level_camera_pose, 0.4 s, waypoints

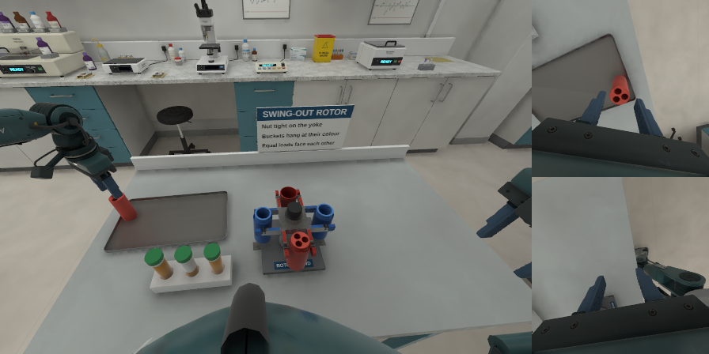R 369 288 153, 0 100 0, 8 0 -100, 53. L -428 395 386, 0 100 0, -88 0 47, 51. Base. Camera 521, 0 67 74, 100 0 0
R592572288500600500508500400053 L393599347500600500412500547051 B500500500

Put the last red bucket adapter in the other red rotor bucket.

L393606347500600500412500547051
